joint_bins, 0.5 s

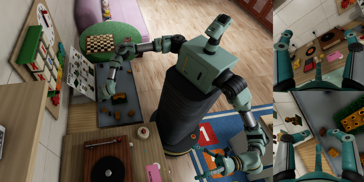R joints 83 36 -111 78 100 -105 -8, 565 -390 97, 0 -51 -86, 0 86 -51, 52, tips 0 -34 146, 30 17 147, -29 17 147. L joints -17 44 38 122 -91 55 -142, 449 379 348, 84 -53 -7, -53 -85 3, 142, tips 0 82 147, 71 -41 147, -71 -41 147. Torso joints 372. Base. Camera 802 335 1138, -36 -47 -80, -82 57 3

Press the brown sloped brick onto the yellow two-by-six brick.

119 122 131 110 125 136 122 94 128 128 128 128 128 128 128 128 128 128 128 128 128 128 128 128 255 128 128 128 128 128 128 128 128 128 128 128 128 128
